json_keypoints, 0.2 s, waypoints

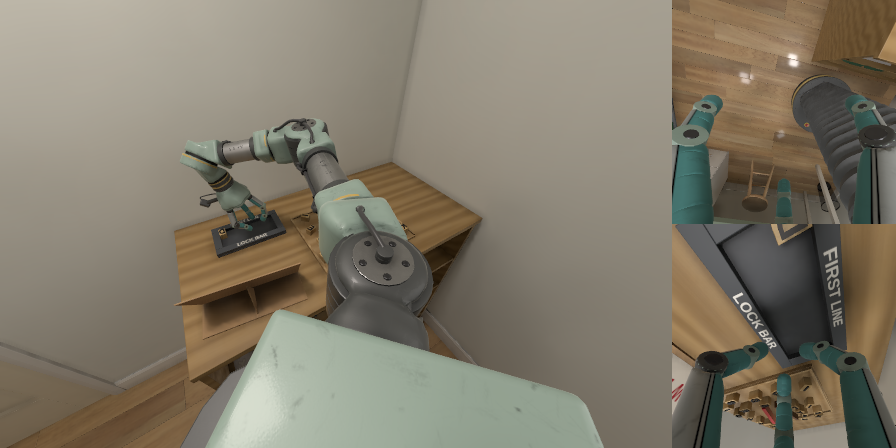R 451 -527 925, -25 -17 -95, -10 -97 20, 41, tips 0 -29 147, 24 15 147, -24 14 146. L 423 160 1089, 0 0 -100, 0 -100 0, 142, tips 0 82 147, 71 -41 147, -71 -41 147. Base. Head -74 43. Camera 49 -81 1413, 20 -70 -68, -96 -27 0
{"right": {"points": [480.4, -505.9, 1039.1, 454.1, -497.0, 918.4, 447.8, -556.2, 930.7], "thumb": [0.0, -28.9, 146.8], "index": [24.2, 14.8, 146.9], "middle": [-24.1, 14.2, 146.4]}, "left": {"points": [422.8, 160.2, 1208.6, 422.6, 79.3, 1088.6, 422.5, 241.4, 1088.7], "thumb": [0.0, 82.0, 146.6], "index": [71.1, -41.1, 146.5], "middle": [-71.1, -41.0, 146.5]}, "base": [0.0, 0.0, 0.000], "head": [-1.292, 0.751]}

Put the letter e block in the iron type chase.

{"right": {"points": [400.6, -548.6, 1041.4, 378.3, -525.8, 921.7, 352.1, -579.9, 931.8], "thumb": [0.0, -29.0, 146.8], "index": [24.3, 14.8, 146.9], "middle": [-24.4, 14.4, 146.5]}, "left": {"points": [422.7, 160.1, 1208.6, 422.6, 79.1, 1088.6, 422.5, 241.2, 1088.7]}, "base": [0.1, 0.1, 0.000]}
